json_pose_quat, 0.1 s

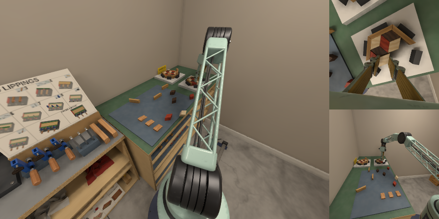R 426 -922 78, 10 16 -98, -49 -85 -19, 35. Base. Head -52 41. Camera 32 144 601, 47 -59 -66, -79 -62 0
{"arm": {"position": [0.426, -0.922, 0.078], "rotation": [0.091, -0.961, 0.258, -0.027], "gripper": 0.035}, "base": [0.000, 0.000, 0.000], "head": [-0.905, 0.716]}

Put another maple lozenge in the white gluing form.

{"arm": {"gripper": 0.029}}
